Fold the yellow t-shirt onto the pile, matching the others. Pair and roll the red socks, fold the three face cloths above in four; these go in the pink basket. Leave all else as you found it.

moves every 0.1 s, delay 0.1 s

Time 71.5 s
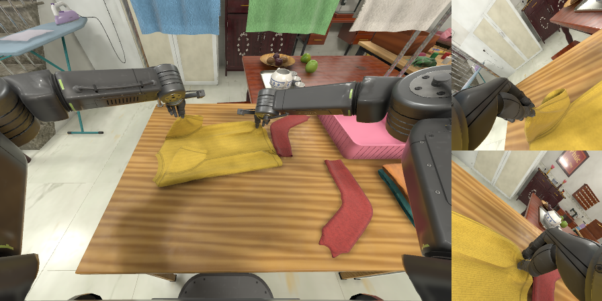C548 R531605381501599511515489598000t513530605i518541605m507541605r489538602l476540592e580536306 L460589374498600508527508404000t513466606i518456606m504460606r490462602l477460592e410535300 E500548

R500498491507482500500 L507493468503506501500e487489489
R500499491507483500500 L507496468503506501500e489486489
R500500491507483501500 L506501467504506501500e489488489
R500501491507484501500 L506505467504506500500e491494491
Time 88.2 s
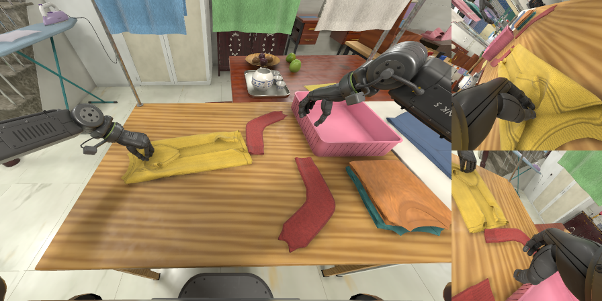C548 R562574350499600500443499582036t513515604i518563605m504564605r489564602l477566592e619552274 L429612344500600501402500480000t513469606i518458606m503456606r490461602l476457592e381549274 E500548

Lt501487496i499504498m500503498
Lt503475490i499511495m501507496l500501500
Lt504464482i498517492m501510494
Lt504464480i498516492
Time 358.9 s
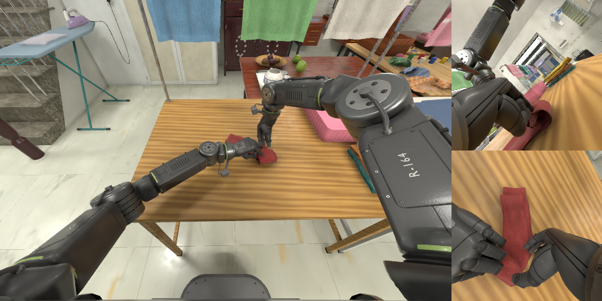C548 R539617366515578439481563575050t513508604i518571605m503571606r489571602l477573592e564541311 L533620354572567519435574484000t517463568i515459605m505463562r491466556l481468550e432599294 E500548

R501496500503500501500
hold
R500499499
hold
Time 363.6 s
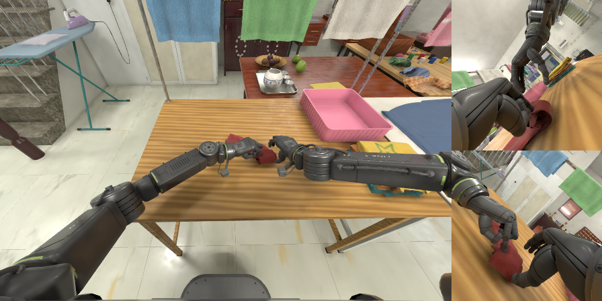C548 R544613350490592537476461589050t513508604i518571605m503571606r489571602l477573592e616553279 L533620354572567519435574484000t517463568i515459605m505463562r491466556l481468550e432599294 E500548

R496516496512503503500
R496516497511502503500
R496516498510501502500
R497516499508500502500e495516503
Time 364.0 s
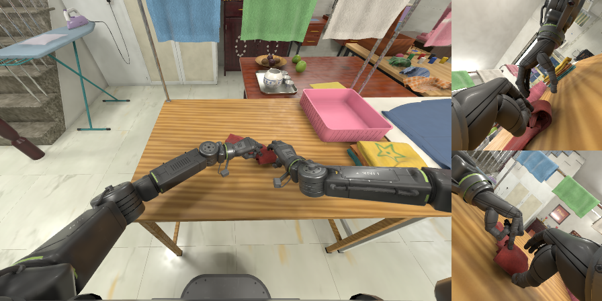C548 R543618349489586549480450584050t513508604i518571605m503571606r489571602l477573592e615561279 L533620354572567519435574484000t517463568i515459605m505463562r491466556l481468550e432599294 E500548

R497514499507500502500e495512504
R497511500505500501500
R498507499
R498503499502500500500
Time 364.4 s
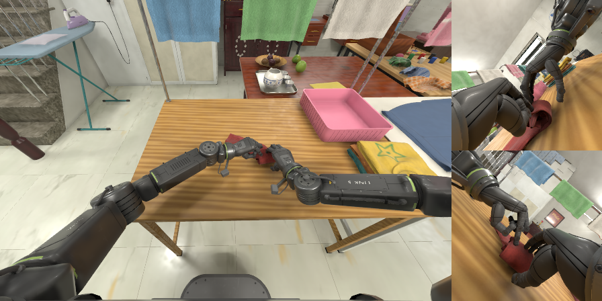C548 R542622349487583555481444580050t513508604i518571605m503571606r489571602l477573592e614565279 L533620354572567519435574484000t517463568i515459605m505463562r491466556l481468550e432599294 E500548

hold
hold
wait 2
R498502503501500501500t500506500i500495500m500494500r500494500l500494500 L497497499
R497504506502500501500t500512500i500489500m500489500r500489500l500489500 L495495498
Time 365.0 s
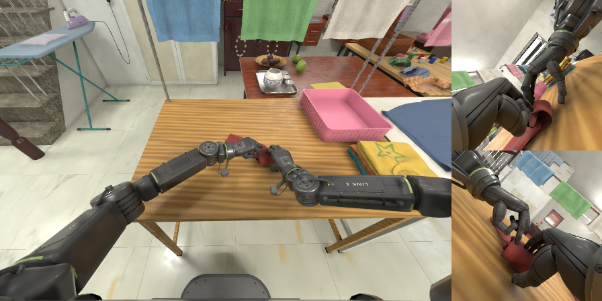C548 R542623349487582556481443580050t513508604i518571605m503571606r489571602l477573592e614566280 L533620354572567519435574484000t517463568i515459605m505463562r491466556l481468550e432599294 E500548

R496505507503500501500t500512500i500488500m500488500r500488500l500489500 L493493498
R496504506504499501500t500511500i500488500m500487500r500488500l500489500 L491493498500499501500
Rt500510500i500487500m500487500r500488500l500488500 L491493497500498501500
R498502502t500510500i500494500m500494500r500495500l500495500 L490493497499497502500
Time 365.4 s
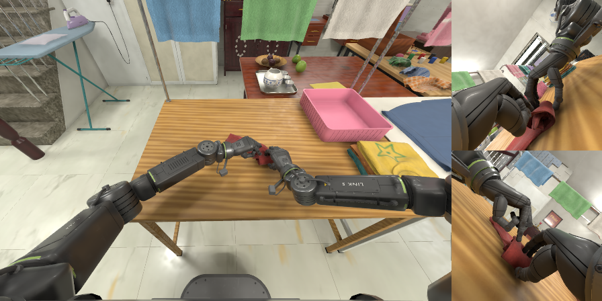C548 R541624351486580558482440578026t513520605i518558606m503558606r489558602l477560592e613567281 L531619354572567519435574483000t517463568i515459605m505463562r491466556l481468550e430599294 E500548

R498501501502500500500t500503500i500494500m500495500r501495500l500495500 L490493496499496502500
R499501501502500500500t500504500 L489493496499496502500
R499501501t500506498i500494498m500496498r500493500l500493500 L489493496499496502500
R499501501502499500500t502518494i500489496m500493497r500492500l500493500 L489494495499496502500
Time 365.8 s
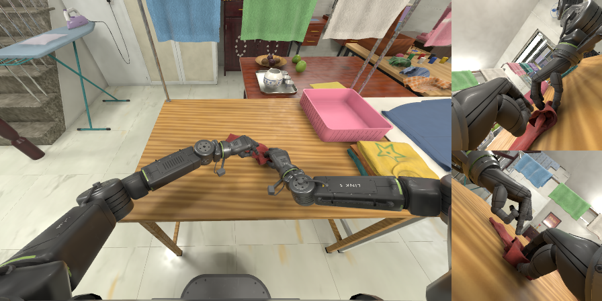C548 R541625352485579560482439577012t513526605i518551606m503550606r490551602l476552592e612568281 L528617353570569521434573480000t517463568i515459605m505463562r491466556l481468550e425596294 E500548

R498501501t502522491i499487495m500492497l501494500 L489493495499496503500
R498501501502499501500t502517494i499490497m500494498 L489493495499496503500
Rt501508497i499494498m500497499 L489493494500496503500
R499500500502500501500t501507498r500498500l500499500 L489494494499496502500
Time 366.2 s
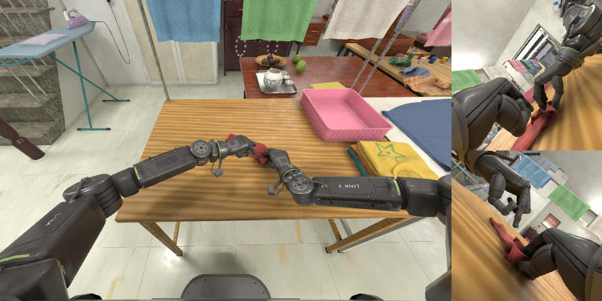C548 R541625353485578561482437576004t513531604i517548605m503548605r490543602l477545592e612569281 L525615352567571523433571477000t517463568i515459605m505463562r491466556l481468550e420591295 E500548

R499500500502500500500t501505498i500495498l500498500 L488494493499496502500
R499500500502500500500t500504499i500496499 L487494493499496502500
Rt500503499 L487495492499496503500
R500500499502500500500i500497499 L487495493499496503500
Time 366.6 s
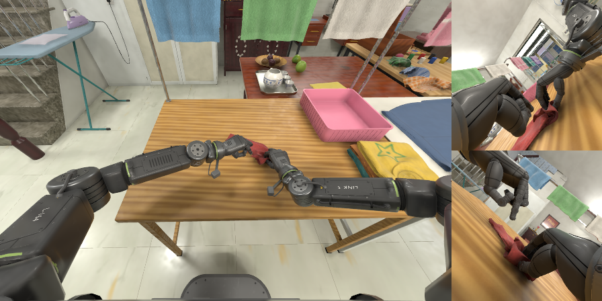C548 R540626353484577562482436574006t513530604i517548605m503548605r489542603l477543592e612570281 L522614351564573526433569473000t517463568i515459605m505463562r491466556l481468550e415585297 E500548

R500500499t500501500m500499500 L490496494
Ri500498500 L494498497500498501500
L497499498
hold
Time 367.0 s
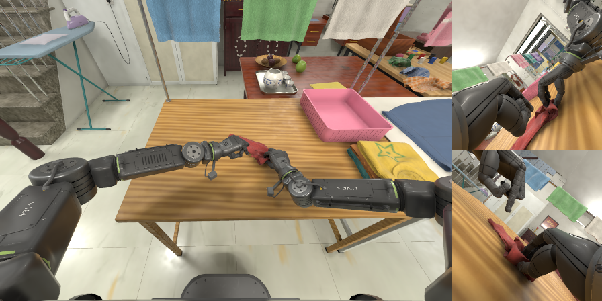C548 R540626353484576564482434573007t513528604i518548606m503548606r489542603l477543592e612570281 L518613349561574527432567470000t517463568i515459605m505463562r491466556l481468550e411579298 E500548

hold
Rm501498499
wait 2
R499498500497499499500 L499499499
R499496501494499499500 L498499499500499500500
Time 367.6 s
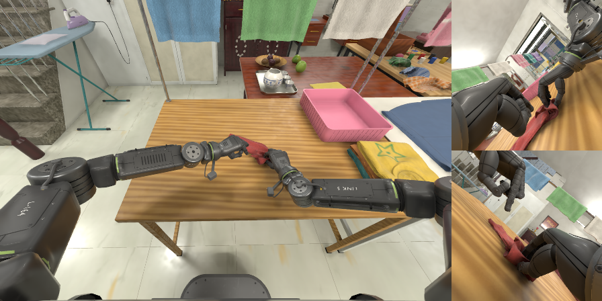C548 R540626353484576564482434573007t513528605i518548606m504547605r489542603l477543592e612570281 L518613349561574528432567470000t517463568i515459605m505463562r491466556l481468550e411579298 E500548

R499492502490498497500 L497499499500498500500
R499490502486498496500 L496499499
R498489503484498495500 L496498500499497500500
R498488503482498495500r500499500e498471510 L496498500499497501500
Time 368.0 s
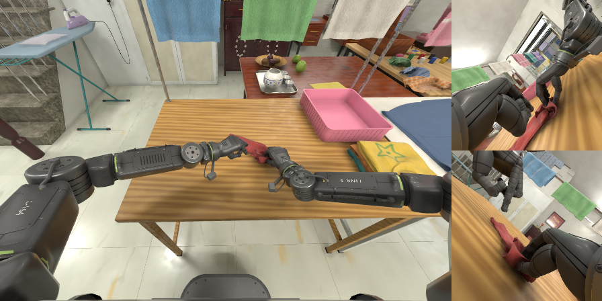C548 R540624354486582555479443580007t513528605i518548606m504547605r489542603l477543592e612567281 L517613349560574529432567469000t517463568i515459605m505463562r491466556l481468550e410578298 E500548

R498489503482497495500e495470512 L496498500500497501500
R498490503482497495500e494467513 L495498500500497501500
R498491503482496495500 L495498499500497500500
R498491504483496494500 L495498499500497500500
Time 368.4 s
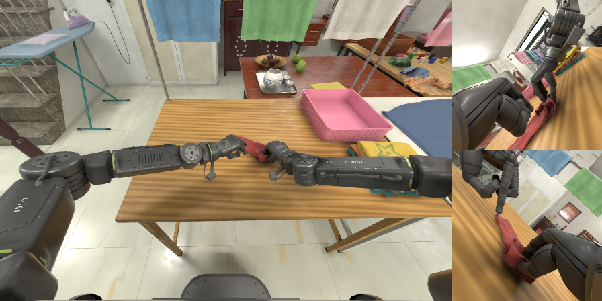C548 R540622354489592538474461588007t513528605i518548606m504547605r489541603l477543592e611558284 L516612349559575530433566466000t517463568i515459605m505463562r491466556l481468550e410575298 E500548

R498492504483496494500 L495499499500497501500
R497492505483495493500 L496498500500497501500
R497493505483495493500e482472516 L496498500499497501500
R498493505483495493500e482477515 L496498500
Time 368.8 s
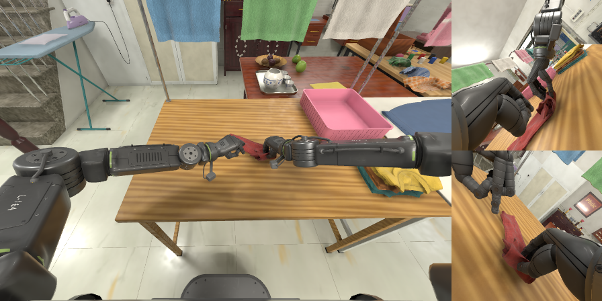C548 R540620355494598520467479592007t513528605i518548606m504547605r489541603l477543592e608548289 L515612349557576532434566464000t517463568i515459605m505463562r491466556l481468550e409572299 E500548

R498494505483495494500e482482514 L495498500499497500500
R497495505483495494500e482486514 L495498500500497500500
R496496505483495494500e481491515 L495498499500497501500
R496496505483495494500e479493516 L496499499500497501500
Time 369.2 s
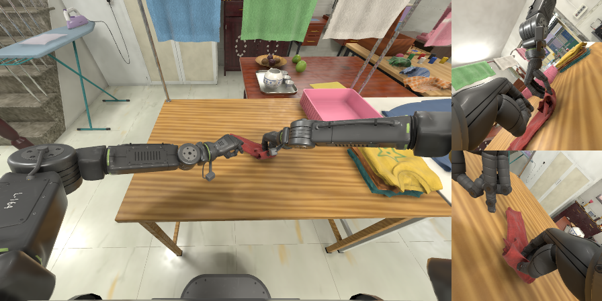C548 R539618357500600502462498592007t513528605i518548606m504547605r489541603l477543592e603542293 L513612350556576533435565461000t517463568i515459605m505463562r491466556l481468550e408570299 E500548

R496497504485496495500 L496499499
R497498503488497496500 L497499499500498500500
R498498501492498497500
R499499500
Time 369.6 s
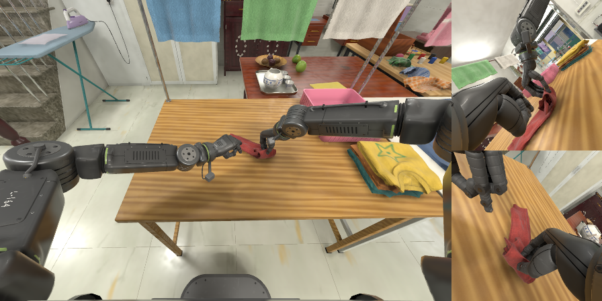C548 R539618358506599487458515590007t513528605i518548606m504547605r489541603l477543592e598540297 L512612350555576534435565460000t517463568i515459605m505463562r491466556l481468550e408568299 E500548

hold
hold
hold
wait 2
R501499497 L501499497 B501501500
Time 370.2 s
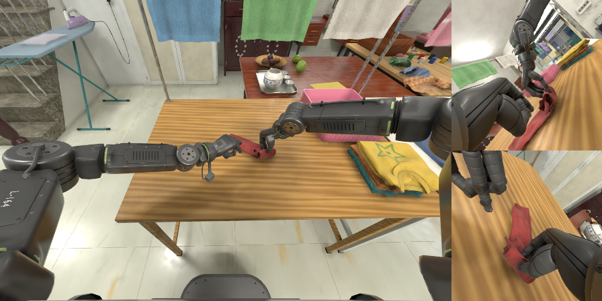C548 R539618358507598484458518589007t513528605i518548606m504547605r489541603l477543592e596539298 L512611350555576534436565459000t517463568i515459605m505463562r491466556l481468550e408568299 E500548

R502499495 L502499496 B503502500
R503499493 L504499494 B505503500
R504500492 L505499492 B507504500
R506500490 L506500489 B508505501
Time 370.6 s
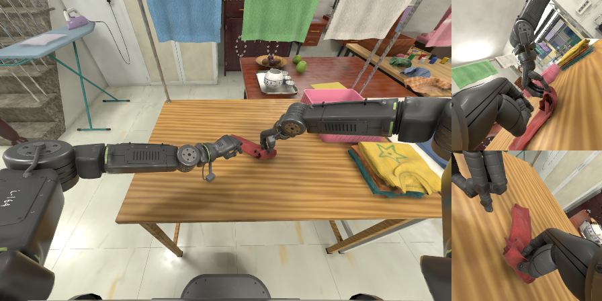C548 R539618357507598484458517589007t513528605i518548606m504547605r489541603l477543592e597539297 L513611349555576534436565459000t517463568i515459605m505463562r491466556l481468550e408567299 E500548

R507499487 L507500487 B510506501
R508499485 L508499485 B511506501
R509499484 L509499484 B512507500
R510499483 L510499483e505499503 B512507500
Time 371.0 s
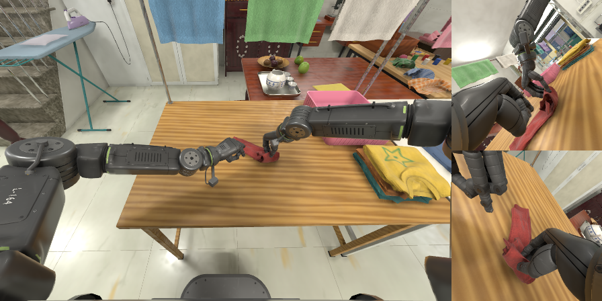C548 R542618353507598484458517589007t513528605i518548606m504547605r489541603l477543592e600539294 L515611345555576534436565459000t517463568i515459605m505463562r491466556l481468550e409566300 E500548

R511499481 L511499481e507499504 B513508500
R511499480 L511499480e507499504 B514508501
R512500479 L511500480e507500504 B515509501
R511500479 L512500480 B515509501
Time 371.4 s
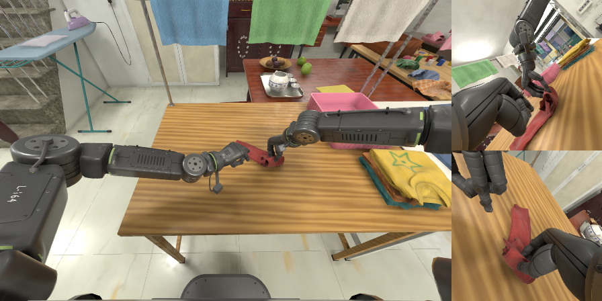C548 R545618348507599484458517589007t513528605i518548606m504547605r489541603l477543592e605539290 L518611340555576534436565459000t517463568i515459605m505463562r491466556l481468550e411565301 E500548

R512499479 L512499479 B514509501
R512499479e513498485 L512499479 B514508501
R512499479 L511499479 B514508500
R511499481 L511499481 B513508500
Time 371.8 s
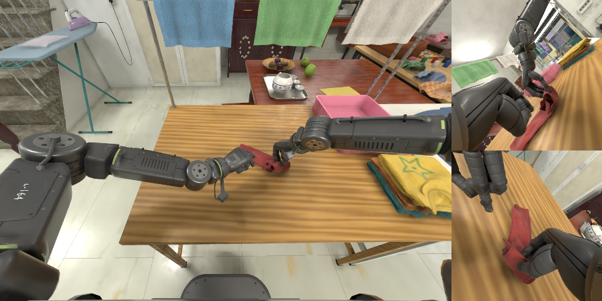C548 R549617342507599484458517589007t513528605i518548606m504547605r489541603l477543592e610539285 L522611334555576535436565459000t517463568i515459605m505463562r491466556l481468550e414565302 E500548

R510500482 L511500482500501500500 B512508501
R509499483 L509499483 B512507501
R508499484 L508499484 B511506500
R508499486 L508499486 B509505500
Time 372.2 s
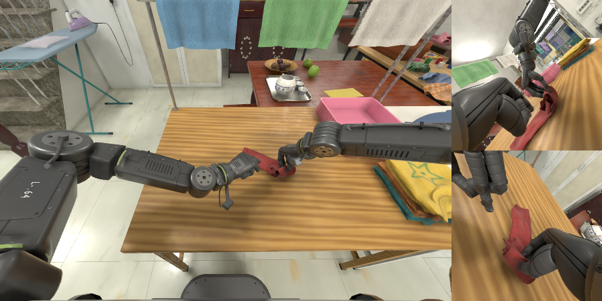C548 R552617336507598484458517589007t513528605i518548606m504547605r489541603l477543592e614539281 L525611328555576534435565460000t517463568i515459605m505463562r491466556l481468550e416565304 E500548

R506500488 L507500488 B507504501
R505499489 L505499490 B506504501
R503499492 L504499492 B504503500
R502499495 L502499494 B503502500
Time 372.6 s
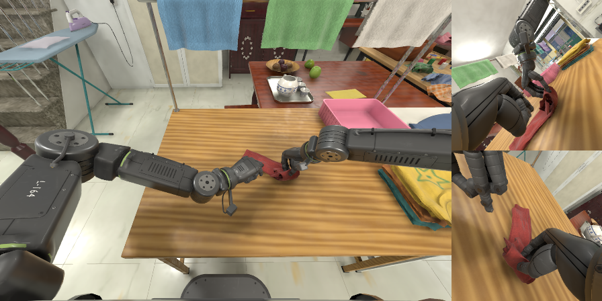C548 R554618333507598484458517589007t513528605i518548606m504547605r489541603l477543592e616540277 L527611325555576534435565460000t517463568i515459605m505463562r491466556l481468550e418566305 E500548

hold
hold
hold
hold
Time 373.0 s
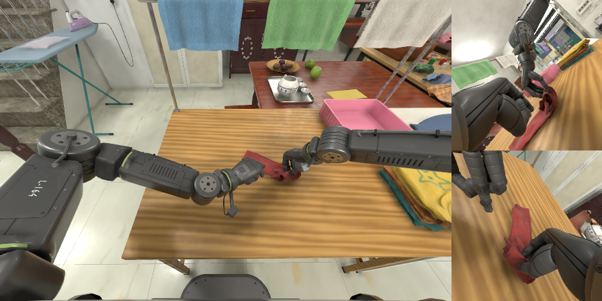C548 R555617332507598484458517589007t513528605i518548606m504547605r489541603l477543592e617540276 L528611324555576534435565460000t517463568i515459605m505463562r491466556l481468550e418566306 E500548

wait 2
R499499500498499498500
R499499501496497497500e496500507 L499500499500499500500
R498499504492495495500e491501514 L499500500500498500500
R497499505489493493500e487503519 L499500500500497500500
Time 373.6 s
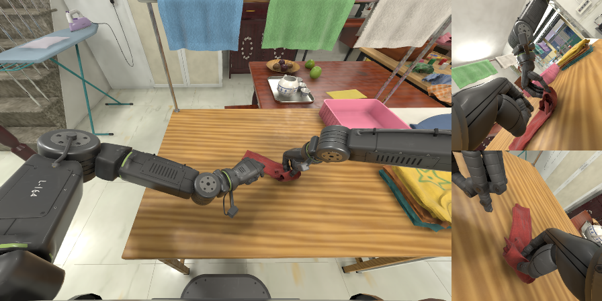C548 R555617332509598483457519588007t513528605i518548606m504547605r489541603l477543592e616540277 L528611324555576534435565460000t517463568i515459605m505463562r491466556l481468550e418566306 E500548

R495499507487491492500e484505523 L499500501500497500500
R494499507486490491500 L498500501500496500500
R493499508486490491500 L498500501500496500500
R493499508487490491500 L499500500500496500500
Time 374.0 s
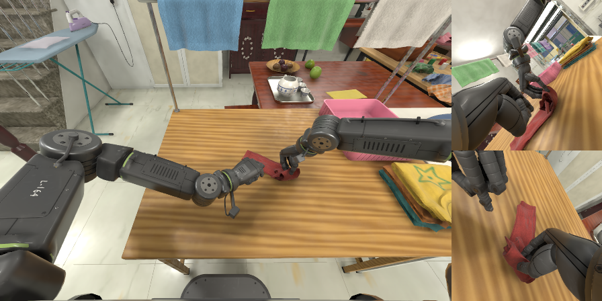C548 R554618334518594472452534581007t513528605i518548606m504547605r489541603l477543592e612541283 L528612325554576536436564457000t517463568i515459605m505463562r491466556l481468550e419566306 E500548

R492500508487491491500 L499500501500496500500
R491500509487491491500 L499500501500497500500
R491500509487491491500 L499501501500497500500
R490500509488490491500 L499501501500497500500
